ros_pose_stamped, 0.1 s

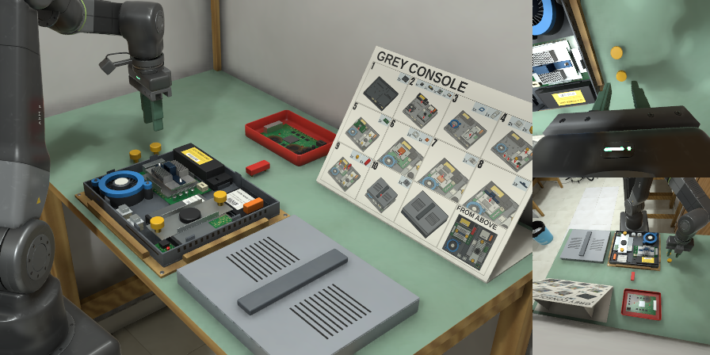R 516 195 77, 0 -1 -100, 22 98 -1, 36. Base. Camera -286 -892 734, 63 58 -52, 68 -73 0
pose: {position: {x: 0.5161, y: 0.1953, z: 0.0769}, orientation: {x: -0.109, y: -0.994, z: 0.003, w: 0.001}}
gripper: {position: 0.0357}
base: {forward: 0.0000, left: 0.0000, turn_left: 0.000}

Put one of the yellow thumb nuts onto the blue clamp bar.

pose: {position: {x: 0.5165, y: 0.1961, z: 0.0621}, orientation: {x: -0.105, y: -0.994, z: -0.002, w: 0.002}}
base: {forward: -0.0001, left: -0.0001, turn_left: 0.000}
